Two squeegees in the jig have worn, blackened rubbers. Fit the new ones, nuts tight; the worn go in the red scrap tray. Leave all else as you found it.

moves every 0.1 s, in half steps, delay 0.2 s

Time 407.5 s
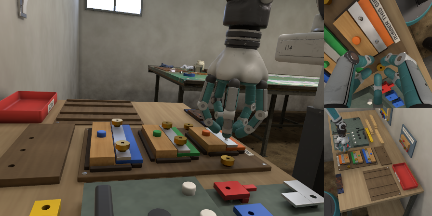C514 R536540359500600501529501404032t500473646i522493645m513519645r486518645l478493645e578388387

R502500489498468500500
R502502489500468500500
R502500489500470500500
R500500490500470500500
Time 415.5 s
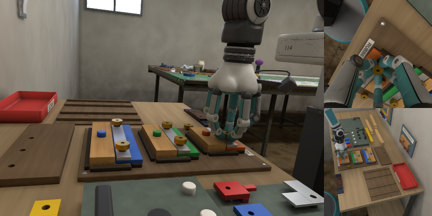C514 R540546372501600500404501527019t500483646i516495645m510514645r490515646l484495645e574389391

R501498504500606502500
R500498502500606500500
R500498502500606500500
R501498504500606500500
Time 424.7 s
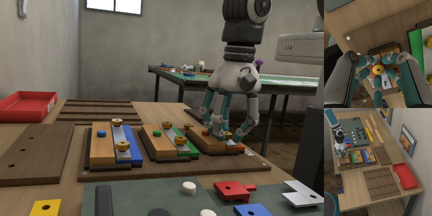C514 R540546372500600500434500575038t500473647i526492646m515521647r484522646l475492646e574389391

R501498504500392500500
R501498504500392500500
R502498501500394500500
R502498501498394500500
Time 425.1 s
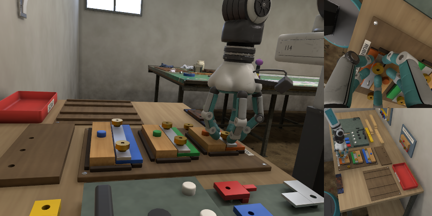C514 R540546372500600500400500504038t500473647i526492646m516522647r484522646l475492646e574389391

R500498502498394500500
R501498504500394500500
R502498501500392500500
R502498501500392500500
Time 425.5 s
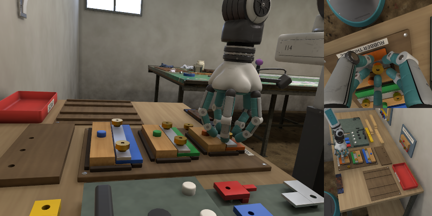C514 R540546372500600500427500432038t500473647i526492646m516522647r484521646l475492646e574389391

R500498502500394502500
R500498502500394502500
R502498501500394500500
R502500501500394500500
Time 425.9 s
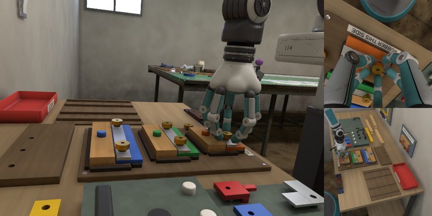C514 R540546372500600500488500401038t500473647i526492646m516522647r484521646l475492646e574389391

R501500504500392500500t500503500i499500501m499498500r501499501l502500500
R501498504500392500500t500506500i496501501m497495500r503497501l505501500
R500498502500402500500t500509500i492502500m495493500r505494500l508503500
R502498501498440500500t500505500i490503500m497496500r504495500l505502500
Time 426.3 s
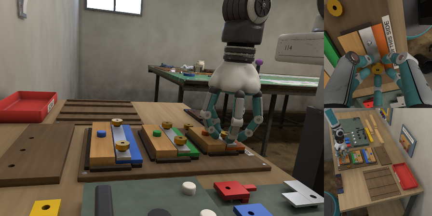C514 R540546372500600500570500429034t500476647i525492647m515520647r485521647l476492647e574389391

Rt500506500i494502500m496495500r504495500l505502500
R501498504500498500500t500501500i495502500m497496500r503495500l505501500
R500498502500508500500t500505498i495501497m497495497r503496497l505502497
R502498501500546500500t500507495i491503493m494492494r506492493l509503494
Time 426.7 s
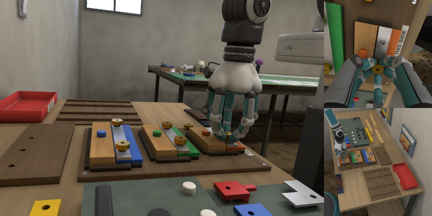C514 R540546372500600500586500450022t500482648i518494648m511515647r488516648l482494647e574389391

R500500502500586500500t500509495i489504492m493491493r507490492l511503493
R500498502500604500500t500509495i488505492m492491493r507489493l512503493
R500498502500606500500t500511494i486505492m491489492r508487492l514503492
R500498502500606500500t500512494i484506491m490487491r509486491l516503491
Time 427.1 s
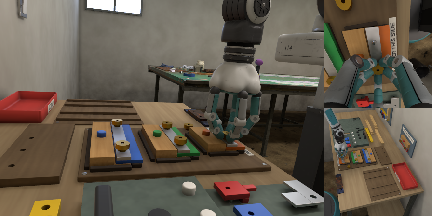C514 R540546372500600500558500418019t500483646i517494646m511514646r490515646l483495646e574389391

R500498502500606500500
R500496502500608500500
R500498502500608500500i485507491
R501498504500606500500
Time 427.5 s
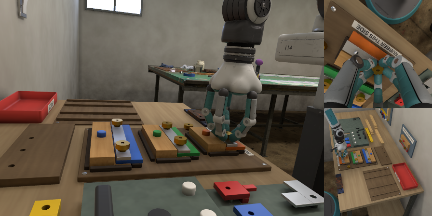C514 R540546372500600500473500404019t500483646i516494646m510513646r490515646l483495645e574389391

R500498502500606500500
R500496502500608500500
R500498502500608500500
R501498504500608500500
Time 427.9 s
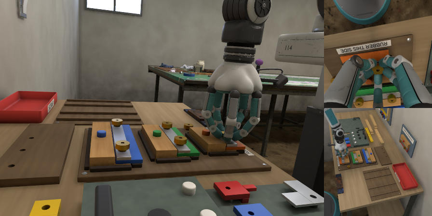C514 R540546372500600500417500444019t500483646i516494646m510513646r490515646l483495645e574389391

R501498504498606500500
R500498502498606500500
R500498502500606500500
R500498502500608500500
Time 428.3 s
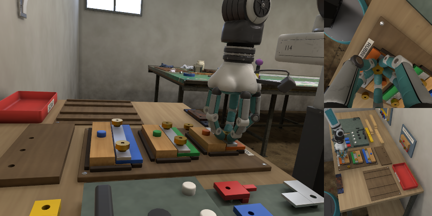C514 R540546372500600499402500520019t500483646i516494646m510513646r490515646l484495645e574389391

R503498503500608500500
R503496503500606500500t500512493i486508491m489488491l516502491
R500496502500606500500
R500498502500608500500
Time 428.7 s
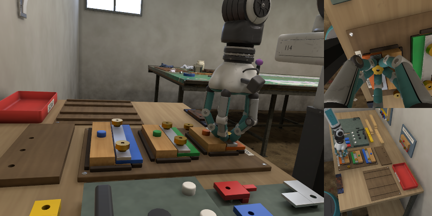C514 R540546372500600499446500584019t500483646i516494646m510513646r489515646l483495645e574389391

R503498503500608500500
R503498503500606500500
R502498501500606500500
R500498502500604500500
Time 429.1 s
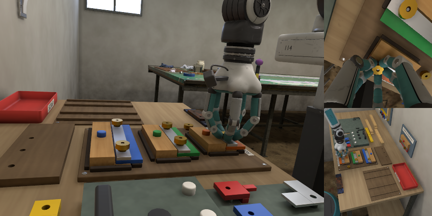C514 R540546372500600500523500597019t500483646i516495646m510514646r489515646l484495645e574389391

R500498502500572500500
Ri486506491m491487490
R503496503500506500500t500509495i490505494m494490493r507490493l511501494
Rt500508496i491505495m494491494r507491494l511501495
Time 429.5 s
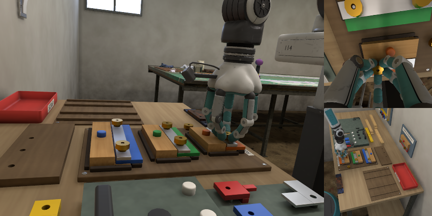C514 R540546372500600500575500566019t500483646i516495646m510514646r489515646l484495645e574389391

hold
R500498502t500507496i492504495m494492495r506492495l509501495
R500498502500498500500t500503498i496502498m498497498r502496498l504501498
Rt500500499i500500499m500501500r499500500l500500499
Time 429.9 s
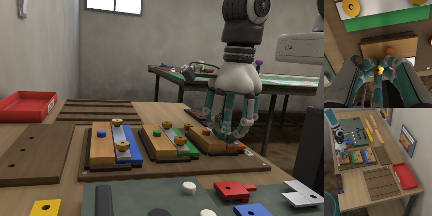C514 R540546372500600500575500566019t500483646i517495646m510514646r489515646l483495646e574389391

R500498502500498500500t500499500i501500500l499500500
R500498502500494500500m501500500r500501500
R502498501500462500500t500499500i501500500m501500500r500501500
R502496501500422500500t500498500i502499500m502502500r499502500l498499500
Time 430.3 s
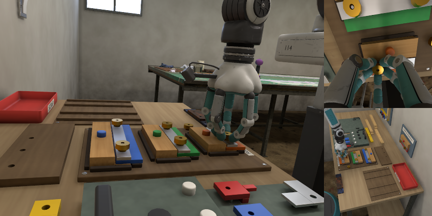C514 R540546372500600500573500568023t500481646i518494646m511516646r488516646l481494646e574389391

R502496501500400500500t500493500i506498500m504505500r497505500l494498500
R501498504498394500500t500493500m505506500l494498500
R501500504498394500500i505498500m503504500
R500500502500394500500
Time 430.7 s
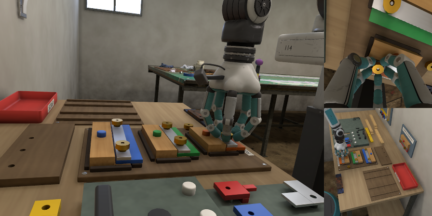C514 R540546372500600500525500597030t500477646i521493646m513518646r486519646l478493646e574389391

R502498501500394502500r499501500
R502498501500394500500
R500498502500394500500i501500501m501501501l499499501
R500498502500394500500
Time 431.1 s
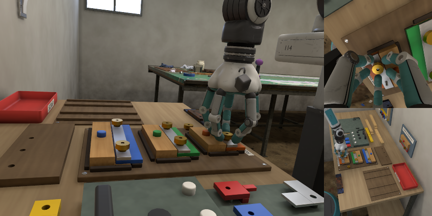C514 R540546372500600500440500580037t500473646i525492646m515521646r485522646l475492646e574389391

R501498504498394500500
R503498503498392500500
R500498502500392500500
R500498502500394500500
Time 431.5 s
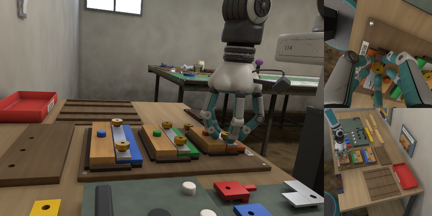C514 R540546372500600499401500513038t500473646i526492647m516522647r484522646l474491647e574389391

R500500502500394500500
R502500501500394500500
R502498501500394500500
R500498502500394500500
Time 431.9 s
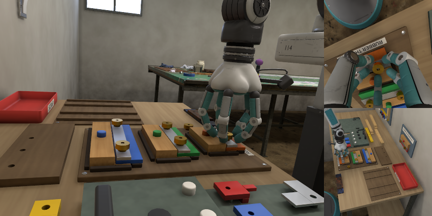C514 R540546372500600500421500439038t500473646i526492647m516522647r484521646l474491647e574389391

R501498504500394500500
R502498501498392500500
R502498501498392500500
R500498502500394502500l499501500
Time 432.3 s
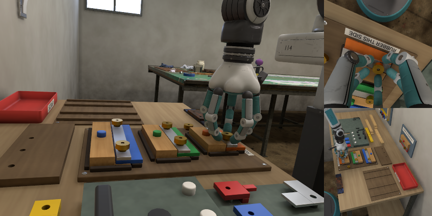C514 R540546372501600500489500401038t500473646i526492647m516522647r484522646l475491647e574389391

R500498502500394502500
R500498502500394500500
R503498503500394500500
R503498503500394500500
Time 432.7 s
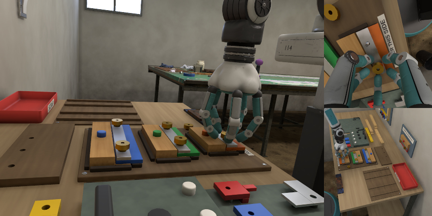C514 R540546372500600500563500422038t500473646i526492647m516522647r484522646l475492647e574389391

R500498502500394500500
R500500502498394500500t500503500i496501500m498497500r502498500l503501500
R502500501498394500500t500506500i493502500m496494500r504495500l507502500
R503498503500414500500t500509500i490503500m494491500r505492500l510503500
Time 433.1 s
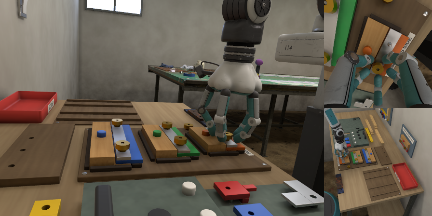C514 R540546372500600500600500490037t500474646i525492647m516522647r484521646l475492647e574389391

R500498502500454500500t500504500i494502499m496495499r502496500l505502499
R500498502t500505500i494502499m496495499r503496500l506502499
Rt500501499i497501498m498497498r502498499l504501498
Rt500506497i490503495m494491495r506493496l510503495
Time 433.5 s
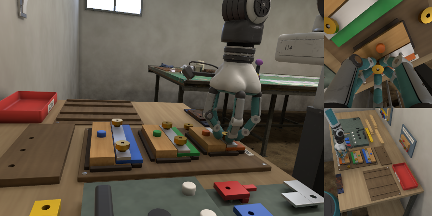C514 R540546372500600500595500530023t500481647i518494647m511516647r488516647l482494647e574389391

Rt500509495i487504492m491488492r507490493l514505492
Rt500508496i487504493
R500498502500502500500m492489493
Rr506492495
R500496502500522500500
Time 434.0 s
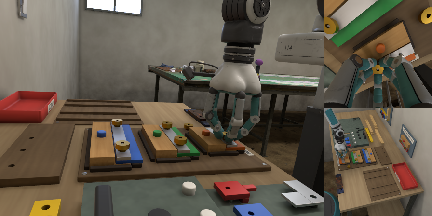C514 R540546372500600500596500529019t500482646i516495646m510514646r490514646l483494646e574389391

R500496502500564500500
R502498501500594500500
R503498503500606500500t500508496m491489492r506491494
R501498504500608500500t500510495i485505492m490487491r507489493l516505491
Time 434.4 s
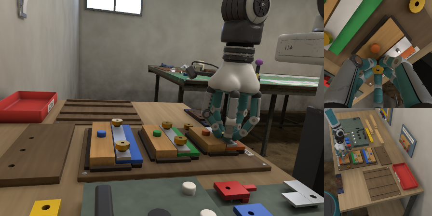C514 R540546372501600500599499489020t500482646i516495646m511514646r490514646l483494646e574389391

R500498502500606500500t500511494i483505490m489485489r508487491l517506489
R500498502500606500500i483505490
R500498502500608500500l517506490
R500498502500608500500m488485489
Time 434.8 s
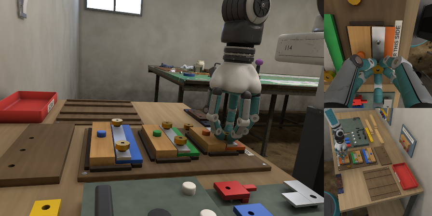C514 R540546372500600500562499421019t500483646i516495646m511514646r490514645l484494646e574389391

R500498502500606500500
R500498502500606500500
R501498504500608500500
R501498504500608500500
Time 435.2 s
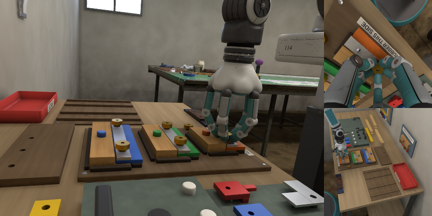C514 R540546372500600500487500401019t500483646i516495646m511514646r490514645l484494646e574389391

R501496504500606500500
R500496502500606500500
R500498502500606500500
R501498504500608500500
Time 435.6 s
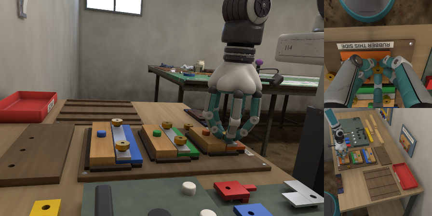C514 R540546372500600500420500440019t500482646i516495646m510514646r490514645l484494646e574389391

R501498504500608500500
R501498504500606500500
R502498501500606500500
R502498501500608500500
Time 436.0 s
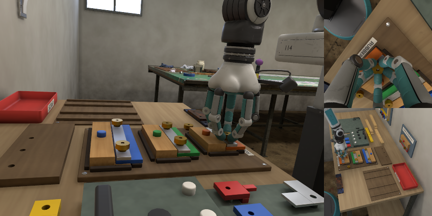C514 R540546372500600500401500516019t500482646i516495646m510514646r490514645l484494646e574389391

R501498504500608500500t500509495i486505492m490488491r506490494l515506492
R501498504500608500500t500507496i488504493m491490493r503491495l512505493
R501496504500608500500t500508496i488506493l513504493
R501496504500606500500i490508493m490491493l513501493
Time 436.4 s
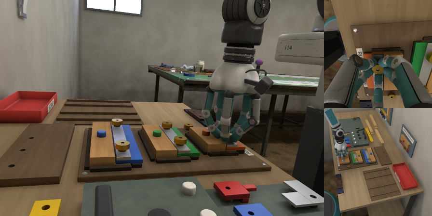C514 R540546372500600500443500582019t500482646i515493646m511513646r492515645l483497646e574389391

R502498501500606500500t500507496m489493493r500489495l514498493
R502498501500608500500i491511494r500487495l515497493
R502498501500598500500t500509495i489512492m487492492r500485493l518497491
R502498501500560500500t500510495i488514491m485491491r501482492l520496490
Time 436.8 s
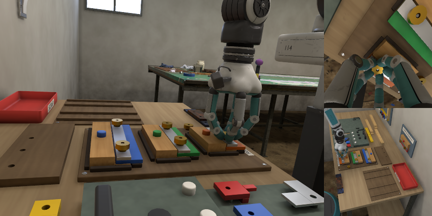C514 R540546372500600500518500598019t500483645i514491645m512512645r493516645l482498646e574389391

Ri488515491r500481491l521495489
Ri488517491m484492491l521494489
Ri489518490r499480491l521493489
Rt500507496i491512493m490493494r500486494l516496492
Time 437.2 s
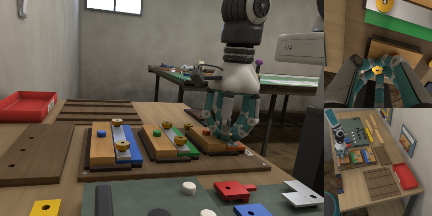C514 R540546372500600500542500591018t500483645i514491645m512511645r493516645l482499646e574389391

Rt500502499i498504498m497498498r500496498l505499498
R501496504500500500500t500499500i501500500m500501500r500501500l499500500
R501496504500498500500m500501500
R500498502500496500500t500499500i501501500r498500500l499499500
R502496501i501501500m500501500r498500500
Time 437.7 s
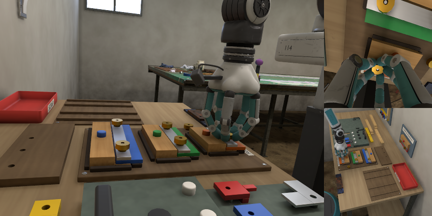C514 R540546372500600500541500591021t500481646i515489646m513512646r493518645l481499646e574389391

R502492501t500497500i503500500m501503500r497502500l497498500
R503482503t500493500i510499500m504509500r493505500l493495500
R501474504500496500500t500498500i504501500m501504500r497501500l498497500
R498470509500476500500t500496500i506501500m502505500r496502500l497496500
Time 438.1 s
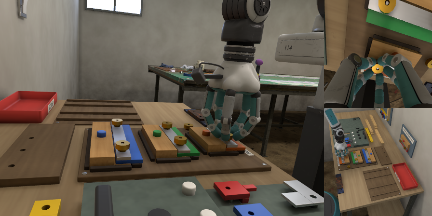C514 R540545372500600500540500592028t500478646i518489646m514515646r490520646l478497646e575388391

R494474516498452500500t500498501i503502501m501503501r497501501
R486482526498430500500i503501501l498497501
R482492535500416500500
R480496538500412502500t500499500i501501500m500501500l499499500
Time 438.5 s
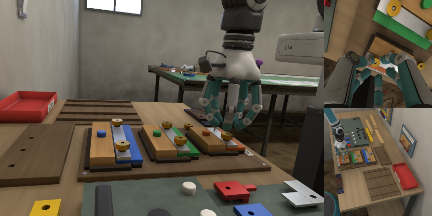C514 R539540374500600499516501599035t500474646i524491646m516520646r486521646l476493646e578386394

R480498538500410502500
R480500538500408500500
R480500538500408500500i501500500
R480500538500408500500
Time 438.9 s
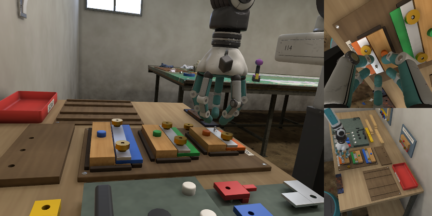C514 R534539381500600500452500588037t500473647i525492647m516521647r485522646l475492646e577385398

R481500540500408502500
R481500540500410502500
R480500538500410500500
R480500538500408500500
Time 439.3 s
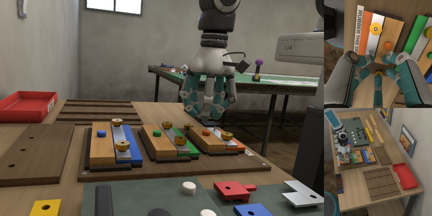C514 R529540390500600500405500530038t500473647i525492647m516521646r485522646l475492646e574386403

R480502538500406500500
R482504537500410502500
R487512530500434502500
R492518520502462500500
